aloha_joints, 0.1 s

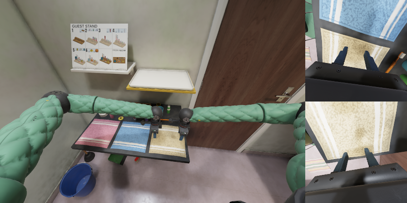R joints 76 64 -103 129 -111 75 -9, 550 -282 58, 0 0 -100, 97 -22 0, 50. L joints 82 19 -106 111 76 -75 -8, 596 -102 58, 0 0 -100, 98 -22 0, 50. Torso joints 737. Base. Head -9 37. Camera 149 -18 709, 78 -12 -61, -15 -99 0
[1.437, 0.330, -1.852, 1.929, 1.321, -1.314, -0.143, 0.45, 1.334, 1.111, -1.791, 2.245, -1.939, 1.307, -0.149, 0.45, 0.737, 0.000, 0.000, 0.000, -0.149, 0.650]

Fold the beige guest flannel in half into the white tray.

[1.447, 0.312, -1.863, 1.919, 1.322, -1.305, -0.175, 0.45, 1.330, 1.124, -1.788, 2.246, -1.938, 1.301, -0.123, 0.46, 0.737, 0.000, 0.000, 0.000, -0.149, 0.650]
